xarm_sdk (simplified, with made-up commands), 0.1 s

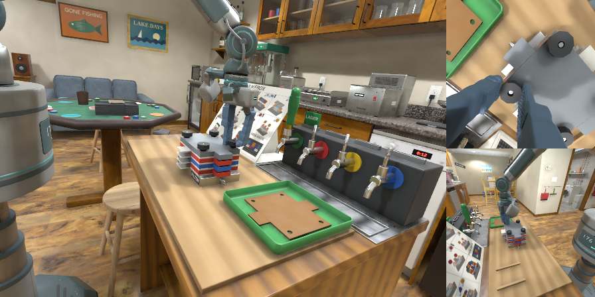R 593 -315 120, -1 0 -100, -42 91 0, 28. Camera 228 -828 295, 53 79 -30, 84 -53 10
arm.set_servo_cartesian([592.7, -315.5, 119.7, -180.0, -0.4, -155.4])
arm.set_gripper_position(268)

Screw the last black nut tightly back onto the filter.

arm.set_servo_cartesian([599.9, -313.1, 117.1, -180.2, 0.2, -185.9])
arm.set_gripper_position(0)
